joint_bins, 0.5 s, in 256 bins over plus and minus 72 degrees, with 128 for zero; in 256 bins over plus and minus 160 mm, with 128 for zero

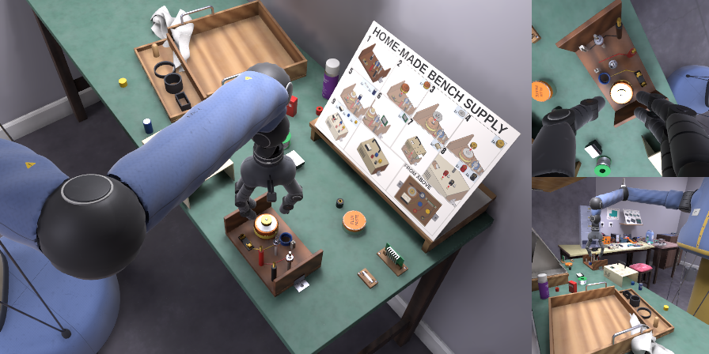R joints 101 46 -115 102 -72 4 -24, 762 -320 115, -1 0 -100, -98 19 1, 51, tips 0 -38 181, 15 36 182, -15 36 182. Torso joints 738. Base. Camera 608 -993 1159, 13 58 -80, 98 -22 0

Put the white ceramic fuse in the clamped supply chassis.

128 128 128 128 128 128 128 255 128 98 123 128 157 124 128 157 124 128 128 128 128
